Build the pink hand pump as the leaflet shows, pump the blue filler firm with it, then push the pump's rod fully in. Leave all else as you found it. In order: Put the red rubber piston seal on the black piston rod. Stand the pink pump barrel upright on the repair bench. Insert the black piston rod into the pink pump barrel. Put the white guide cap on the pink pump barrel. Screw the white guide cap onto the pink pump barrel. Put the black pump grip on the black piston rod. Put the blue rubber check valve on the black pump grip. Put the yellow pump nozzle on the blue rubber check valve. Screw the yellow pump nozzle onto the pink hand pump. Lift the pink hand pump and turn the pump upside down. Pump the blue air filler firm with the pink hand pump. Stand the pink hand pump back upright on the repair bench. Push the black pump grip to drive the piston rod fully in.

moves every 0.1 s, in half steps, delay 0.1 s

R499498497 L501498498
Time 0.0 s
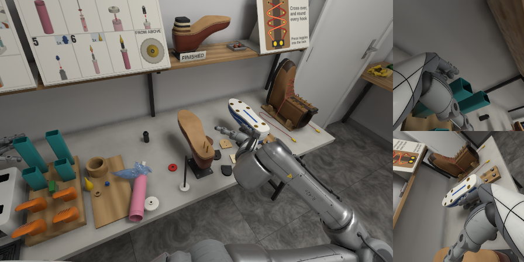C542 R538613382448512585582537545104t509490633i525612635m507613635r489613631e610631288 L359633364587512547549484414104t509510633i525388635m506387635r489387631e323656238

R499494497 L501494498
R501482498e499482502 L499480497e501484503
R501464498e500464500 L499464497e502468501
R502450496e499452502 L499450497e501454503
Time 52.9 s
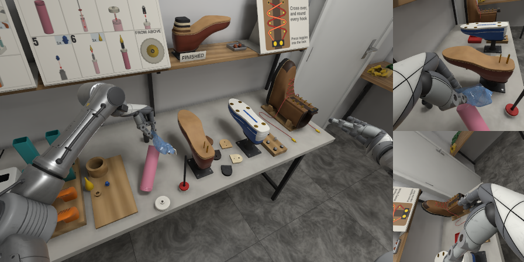C542 R619589370452512587583537541104t509490633i525612635m507613635r489613631e687607274 L467627384535591480452500412000t517459635i518444636m507451567r489453560e421603288

Lt501486495
Lt501486495
Lt501486496
Lt501486496
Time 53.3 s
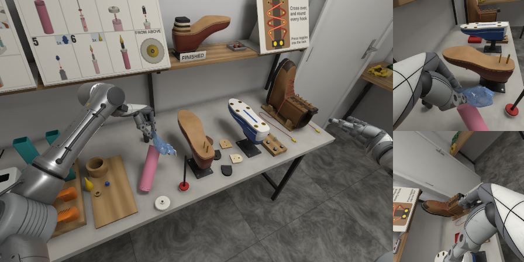C542 R619589370452512587583537541104t509490633i525612635m507613635r489613631e687607274 L467627384535591480452500412000t517459635i518444636m507451567r489453560e420603288

Lt501486496
Lt501486495
Lt501486495
Lt501487495
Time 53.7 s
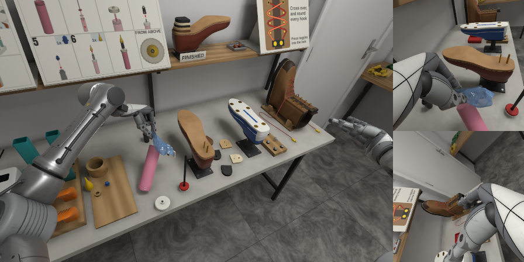C542 R619589370452512587583537541104t509490633i525612635m507613635r489613631e687607274 L467627384535591480452500412000t517459635i518443636m507451567r489453560e420603288

Lt501487496
Lt501486496
Lt501486496
Lt501486496
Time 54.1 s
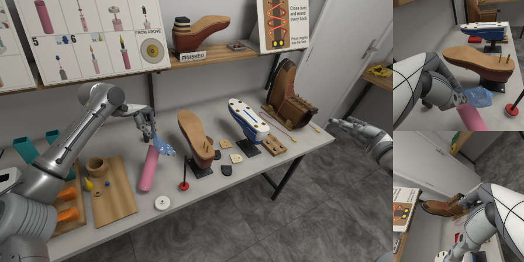C542 R619589370452512587583537541104t509490633i525612635m507613635r489613631e687607274 L467627384535591480452500412000t517459635i518444636m507451567r489453560e420603288

Lt501487496
Lt501487496
Lt501487496
Lt501487496
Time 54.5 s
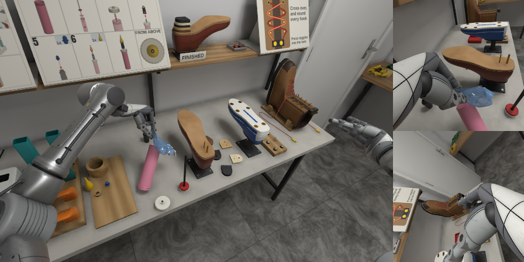C542 R619589370452512587583537541104t509490633i525612635m507613635r489613631e687607274 L467627384535591480452500412000t517458635i518443636m507451567r489453560e421603288

Lt501487496
Lt501487496
Lt501487496
Lt501487496
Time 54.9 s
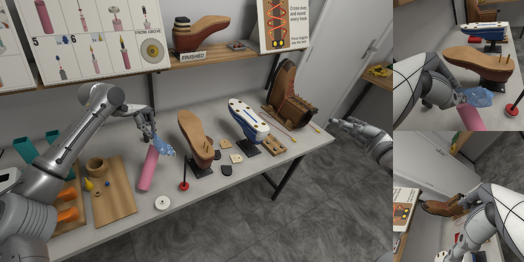C542 R619589370452512587583537541104t509490633i525612635m507613635r489613631e687607274 L467627384535591480452500412000t517458635i518443636m507451567r489453560e421603288

Lt501487496
Lt501487496
Lt501487496
Lt501487496
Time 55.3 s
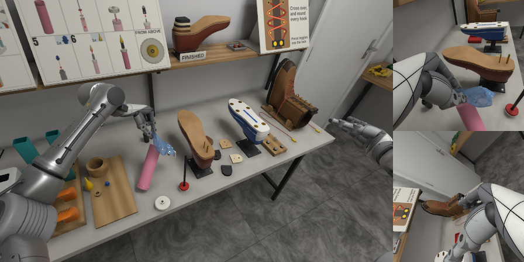C542 R619589370452512587583537541104t509490633i525612635m507613635r489613631e687607274 L467627384535591480452500412000t517458635i518443636m507451567r489453560e421603288

Lt501487496
Lt501487496
Lt501487496
Lt501487496
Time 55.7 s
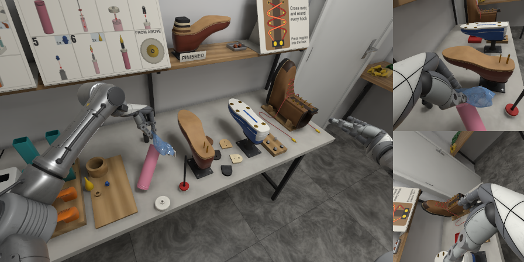C542 R619589370452512587583537541104t509490633i525612635m507613635r489613631e687607274 L467627384535591480452500412000t517458635i518443636m507451567r489453560e421603288

Lt501487496
Lt501487496
Lt501487495
Lt501487495
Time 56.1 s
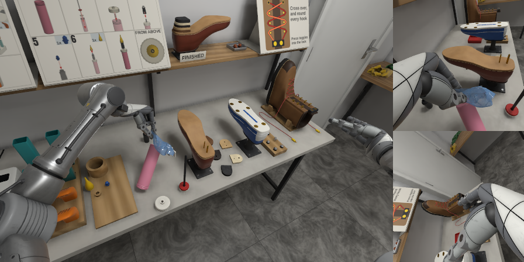C542 R619589370452512587583537541104t509490633i525612635m507613635r489613631e687607274 L467627384535591480452500412000t517458635i518443636m507451567r489453560e421603288

Lt501487496
Lt501487496
Lt501487496
Lt501487496
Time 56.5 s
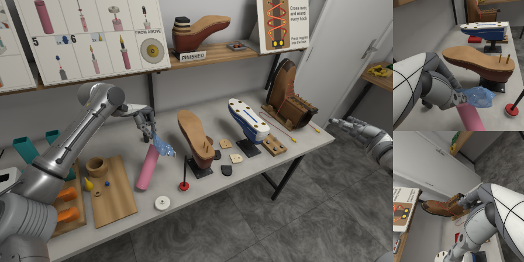C542 R619589370452512587583537541104t509490633i525612635m507613635r489613631e687607274 L467627384535591480452500412000t517458635i518443636m507451567r489453560e421603288

Lt501487496
Lt501487496
Lt501487496
Lt501487496
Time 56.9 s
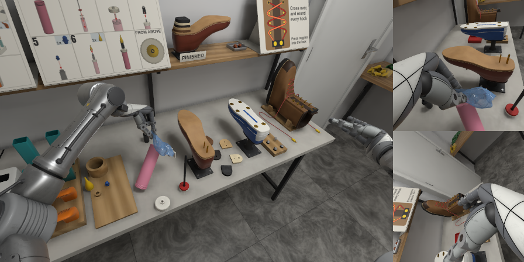C542 R619589370452512587583537541104t509490633i525612635m507613635r489613631e687607274 L467627384535591480452500412000t517458635i518443636m507451567r489453560e421603288

Lt501487496
Lt501487496
Lt501487496
Lt501487496
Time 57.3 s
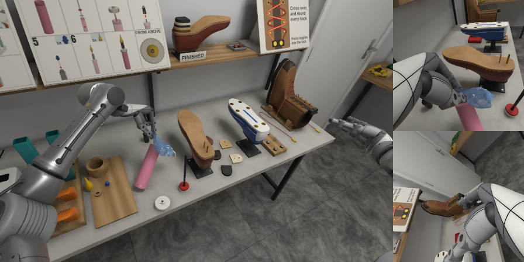C542 R619589370452512587583537541104t509490633i525612635m507613635r489613631e687607274 L467627384535591480452500412000t517458635i518443636m507451567r489453560e421603288

Lt501487495
Lt501487495
Lt501487496
Lt501487496
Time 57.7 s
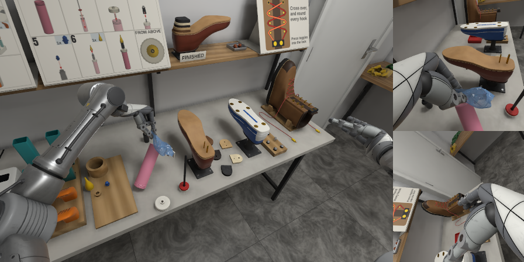C542 R619589370452512587583537541104t509490633i525612635m507613635r489613631e687607274 L467627384535591480452500412000t517458635i518443636m507451567r489453560e421603288

Lt501487496
Lt501487496
Lt501487496
Lt501487496
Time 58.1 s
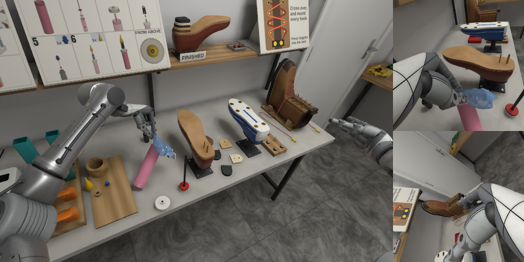C542 R619589370452512587583537541104t509490633i525612635m507613635r489613631e687607274 L467627384535591480452500412000t517458635i518443636m507451567r489453560e421603288

Lt501487496
R495498497501498503500 Lt501487496
R482500500498494508500 Lt501487496
R467500504498488514500 Lt501487496
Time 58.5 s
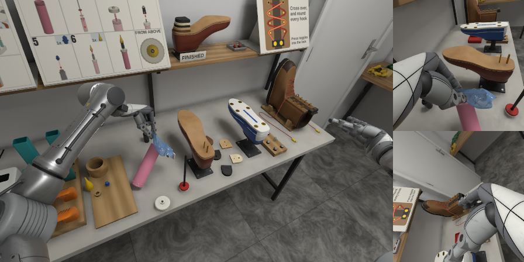C542 R618589370451511586582538542104t509490633i525612635m507613635r489613631e687607274 L467627383535591480452500412000t517458635i518443636m507451567r489453560e421603288

R453500507497484521500 Lt501487495
R439498509496478527500 Lt501487495
R426496507494474532500 Lt501488496
R415490507490470540500 Lt501487496
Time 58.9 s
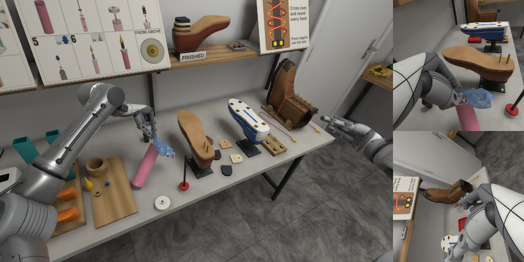C542 R609590372441506580572550549104t509490633i525612635m507613635r489613631e686608279 L467627384535591480452500412000t517458635i518443636m507451567r489453560e421603288

R403484504489466548500 Lt501487496
R397474498486462553500 Lt501487496
R392464494482460558500 Lt501487496
R391454489478460562500 Lt501487496
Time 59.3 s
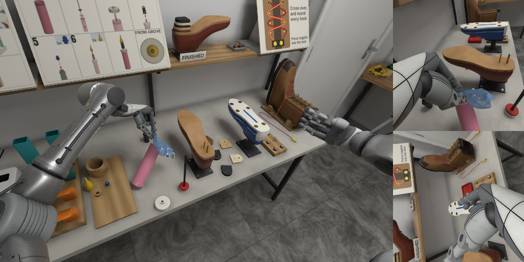C542 R589586373425489565539572557104t509490633i525612635m506613635r489613631e683609290 L467627384535591480452500412000t517458635i518443636m507451567r489453560e420603288

R391444487472460569500 Lt501487496
R399438486467460571500 Lt501487496
R405436486462460573500 Lt501487496
R412442490455462574500 Lt501487496
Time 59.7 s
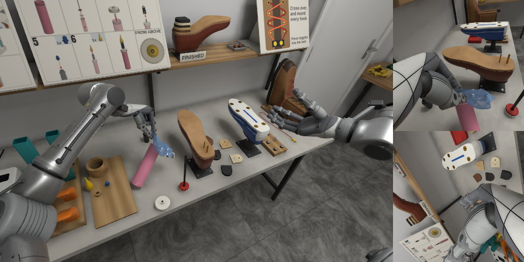C542 R566575371421462549485589544104t509490633i525612635m506613635r489613631e678608305 L467627384535591480452500412000t517458635i518443636m507451567r489453560e420603288

R418454495451464572500e460512567 Lt501487496
R423470499447466566500e457518564 Lt501487496e501494503
R426484503444468562500e453524564 Lt501487495
R424494507442470559500e445528567 Lt501487495
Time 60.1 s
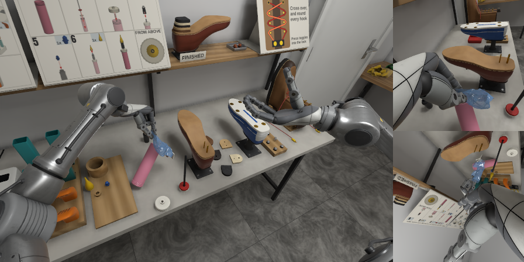C542 R548564371436441549431572498104t509490633i525612635m506613635r489613631e668610321 L467627384535591480452500412000t517458635i518443636m507451567r489453560e420602288

R422500510440472554500e440526567 Lt501487496
R420504511438472548500e436524567 Lt501487496
R419510513437474546500 Lt501487496
R418516515438478539500 Lt501487496
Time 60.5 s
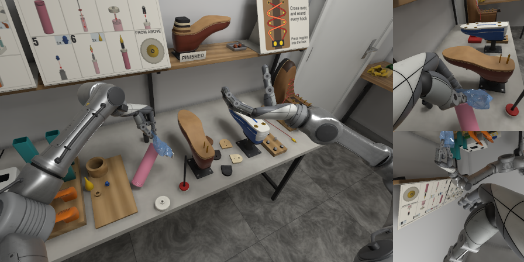C542 R533565375448444565414532459104t509490633i525612635m506613635r489613631e656612334 L467627384535591480452500412000t517458635i518443636m507451567r489453560e420602288

R418522515437480535500 Lt501487496
R420530516437484530500e434492557 L500496496t501487496
R422538516440488525500e438484553 Lt501487496
R426542516444492520500e438478548 Lt501487496
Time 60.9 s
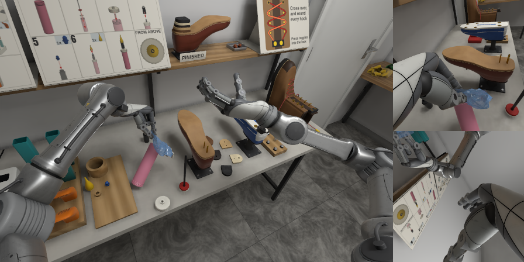C542 R518570379451461578417493445104t509490633i525612635m506613635r489613631e646611343 L467627384535591480452500412000t517458635i518443636m507451567r489453560e420602288

R431546516449494516500e438474544 Lt501487496
R438550515452498513500e442470539 Lt501487495
R447550515457502511500e446466535 Lt501487495
R454550514461504508500e451466530 Lt501487496
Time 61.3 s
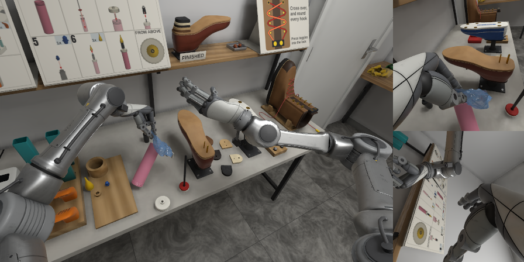C542 R504581384452486586422462450104t509490633i525612635m506613635r489613631e634605352 L467627383535591480452500412000t517458635i518442636m507451567r489453560e420602288

R463548514464506505500e451468526 Lt501487496
R471546515471508502500e459470521 Lt501487496
R478542514477508502500e463466518 Lt501487496
R483536512481508502500e466470515 Lt501487496
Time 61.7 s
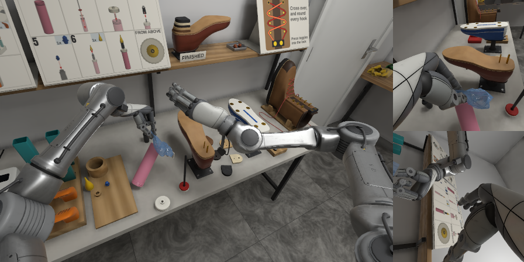C542 R496592388456506589423447465104t509490633i525612635m506613635r489613631e626599358 L467627383535591480452500412000t517458635i518443636m507451567r489453560e420602288

R489528510484510501500e470478512 Lt501487496
R492522507487508499500e475478511 Lt501487496
R495516506491506500500e481486507 Lt501487496
R498512504494504499500e487492505 Lt501487496
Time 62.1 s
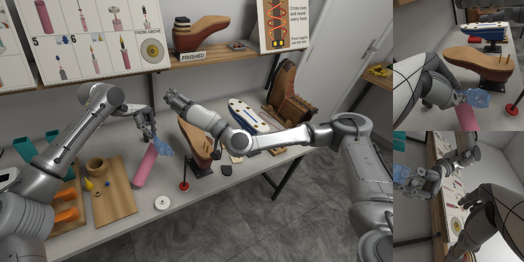C542 R494599391461516591422443476104t509490633i525612635m506613635r489613631e620593360 L467627383535591480452500412000t517458635i518443636m507451567r489453560e420602288

R500504500e491492505 Lt501487495
R499504497498502499500 Lt501487496
R498496499 Lt501487496
Lt501487496
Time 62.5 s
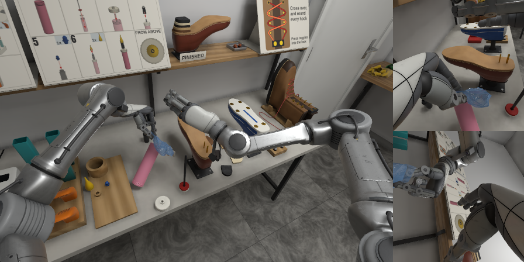C542 R494601392463518591421442480104t509490633i525612635m506613635r489613631e619591360 L467627383535591480452500412000t517459635i518443636m507451567r489453560e420602288

Lt501487495
Lt501487495
Lt501487495
R500498496 Lt501487496
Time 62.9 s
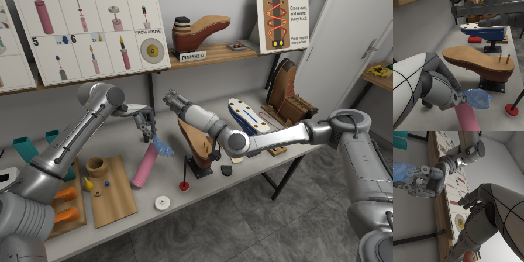C542 R494601392463519591421442480104t509490633i525612635m506613635r489613631e619591361 L467627383535591480452500412000t517459635i518443636m507451567r489453560e420602288

R501496494 Lt501486496
Lt501486496
Lt501486495
Lt501487495
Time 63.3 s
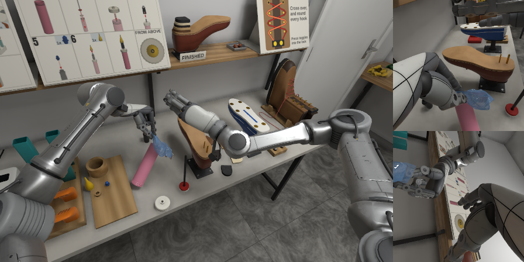C542 R494601392463519591421442480104t509490633i525612635m506613635r489613631e619591360 L467627383535591480452500412000t517459635i518443636m507451567r489453560e420602288

Lt501486495
Lt501486495
Lt501486495
Lt501486495
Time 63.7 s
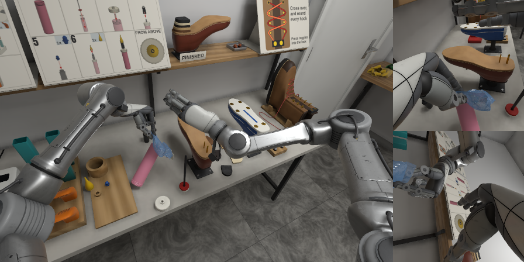C542 R494601392463519591421442480104t509490633i525612635m506613635r489613631e619591360 L467627383535591480452500412000t517459635i518444636m507451567r489453560e420602288

Lt501486496
Lt501486496
Lt501486496
Lt501486495
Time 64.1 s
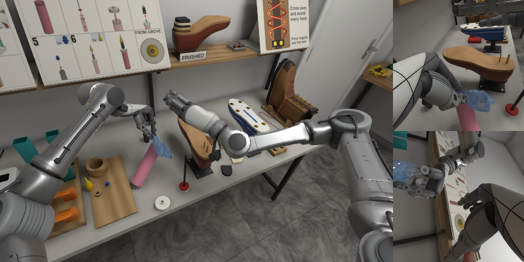C542 R494601392463519591421442480104t509490633i525612635m506613635r489613631e619591360 L467627383535591480452500412000t517459635i518444636m507451567r489453560e420602288

Lt501486495
Lt501486495
Lt501486495
Lt501486495
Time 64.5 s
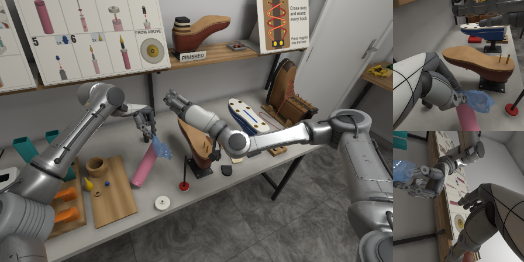C542 R494601392463519591421442480104t509490633i525612635m506613635r489613631e619591360 L467627383535591480452500412000t517459635i518444636m507451567r489453560e420602288

Lt501486495
Lt501486495
Lt501486495
Lt501486495
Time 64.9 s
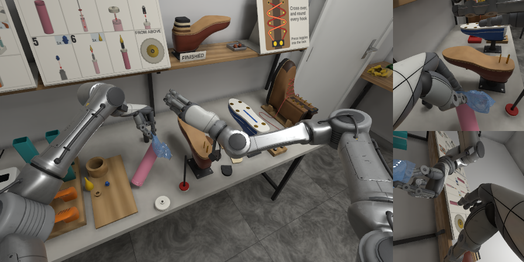C542 R494601392463519591421442480104t509490633i525612635m506613635r489613631e619591360 L467627383535591480452500412000t517460635i518444636m507451567r489453560e420602288

Lt501486495
Lt501486495
Lt501486495
Lt501486495
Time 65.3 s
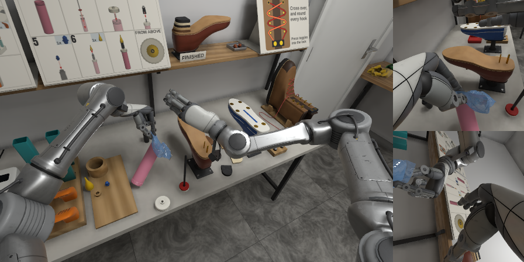C542 R494601392463519591421442480104t509490633i525612635m506613635r489613631e619591360 L467627383535591480452500412000t517460635i518444636m507451567r489453560e420602288

Lt501486495
Lt501485495
Lt501485495
Lt501485496
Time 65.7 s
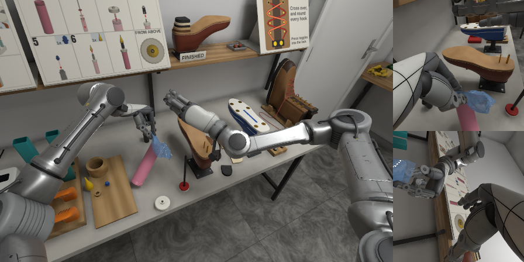C542 R494601392463519591421442480104t509490633i525612635m506613635r489613631e619591360 L467627383535591480452500412000t517460635i518445636m507451567r489453560e420602288

Lt501485496
Lt501486495
Lt501486495
Lt501486495
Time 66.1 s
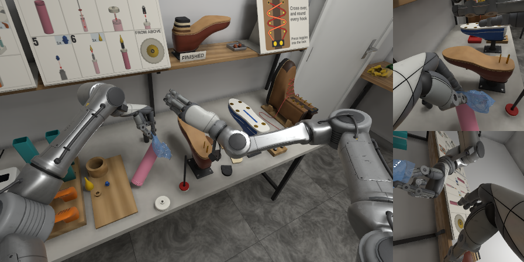C542 R494601392463519591421442480104t509490633i525612635m506613635r489613631e619591360 L467627383535591480452500412000t517460635i518444636m507451567r489453560e420602288

Lt501486495
Lt501485495
Lt501485495
Lt501485495
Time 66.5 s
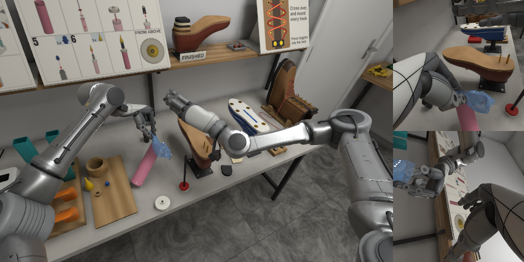C542 R494601392463519591421442480104t509490633i525612635m506613635r489613631e619591360 L467627383535591480452500412000t517460635i518445636m507451567r489453560e420602288

Lt501485495
Lt501485495
Lt501485495
Lt501485495
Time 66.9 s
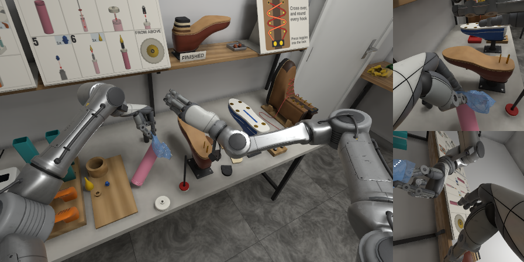C542 R494601392463519591421442480104t509490633i525612635m506613635r489613631e619591360 L467627383535591480452500412000t517460635i518445636m507451567r489453560e420602288

Lt501485495
Lt501485495
Lt501485495
Lt501485495
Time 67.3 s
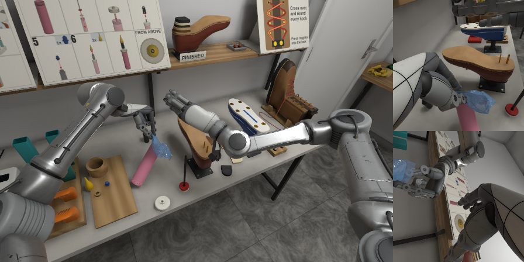C542 R494601392463519591421442480104t509490633i525612635m506613635r489613631e619591360 L467627383535591480452500412000t517460635i518445636m507451567r489453560e420602288

Lt501485495
Lt501485495
Lt501485495
Lt501485495
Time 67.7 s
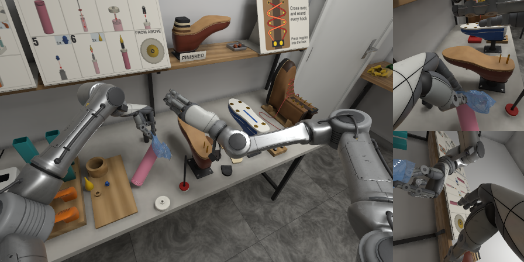C542 R494601392463519591421442480104t509490633i525612635m506613635r489613631e619591360 L467627383535591480452500412000t517460635i518445636m507451567r489453560e420602288

Lt501485495
Lt501485495
Lt501486495
Lt501486495
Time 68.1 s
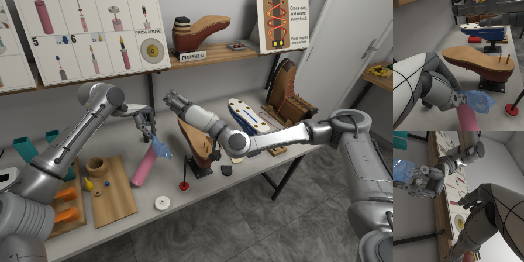C542 R494601392463519591421442480104t509490633i525612635m506613635r489613631e619591360 L467627383535591480452500412000t517460635i518445636m507451567r489453560e420602288

Lt501486495
Lt501485495
Lt501485495
Lt501485495
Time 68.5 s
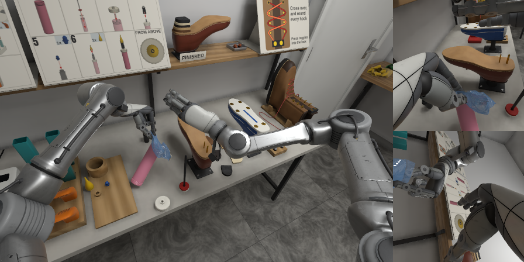C542 R494601392463519591421442480104t509490633i525612635m506613635r489613631e619591360 L467627383535591480452500412000t517460635i518445635m507451567r489453560e420602288

Lt501485495
Lt501485495
Lt501485495
Lt501485495
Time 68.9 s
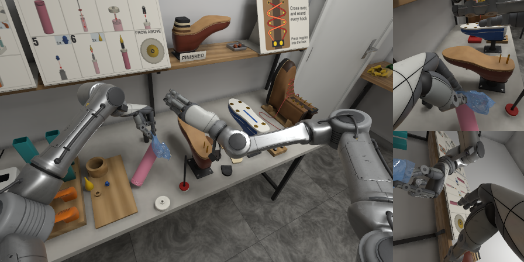C542 R494601392463519591421442480104t509490633i525612635m506613635r489613631e619591360 L467627383535591480452500412000t517460635i518445635m507451567r489453560e420602288

Lt501485495
Lt501485495
Lt501485495
Lt501485495
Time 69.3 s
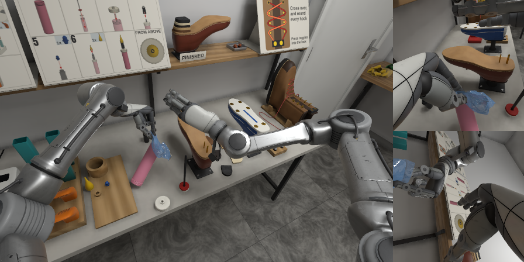C542 R494601392463519591421442480104t509490633i525612635m506613635r489613631e619591360 L467627383535591480452500412000t517460635i518445635m507451567r489453560e420602288

Lt501485495
Lt501485495
Lt501485495
Lt501485495
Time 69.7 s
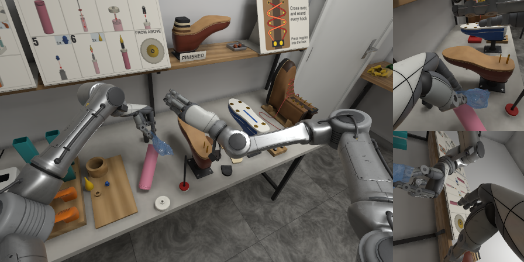C542 R494601392463519591421442480104t509490633i525612635m506613635r489613631e619591360 L467627383535591480452500412000t517460635i518445636m507451567r489453560e420602288

Lt501485495
Lt501485495
Lt501485495
Lt501485495
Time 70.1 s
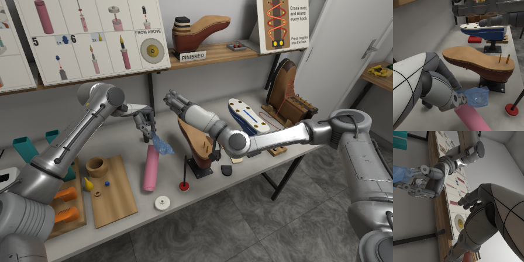C542 R494601392463519591421442480104t509490633i525612635m506613635r489613631e619591360 L467627383535591480452500412000t517460635i518445636m507451567r489453560e420602288

Lt501485495
Lt501486495
Lt501486495
Lt501485495
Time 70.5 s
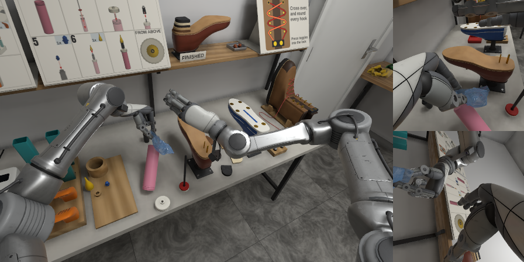C542 R494601392463519591421442480104t509490633i525612635m506613635r489613631e619591360 L467627383535591480452500412000t517460635i518445636m507451567r489453560e420602288

Lt501485496
Lt501486496
Lt501486495
Lt501486495
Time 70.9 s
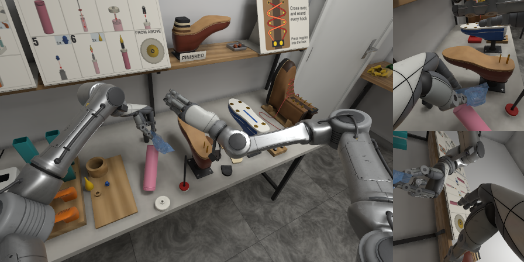C542 R494601392463519591421442480104t509490633i525612635m506613635r489613631e619591360 L467627383535591480452500412000t517460635i518445636m507451567r489453560e420602288

Lt501485495
Lt501485495
Lt501485495
Lt501485495
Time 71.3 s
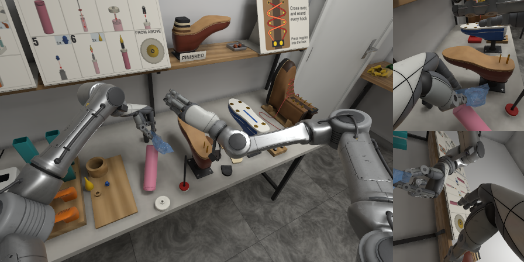C542 R494601392463519591421442480104t509490633i525612635m506613635r489613631e619591360 L467627383535591480452500412000t517460635i518445635m507451567r489453560e420602288

Lt501485495
Lt501485495
Lt501485495
Lt501485495
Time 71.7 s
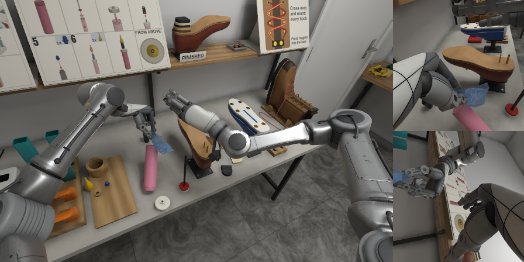C542 R494601392463519591421442480104t509490633i525612635m506613635r489613631e619591360 L467627383535591480452500412000t517460635i518445635m507451567r489453560e420602288

Lt501485495
Lt501485495
Lt501485495
Lt501485495
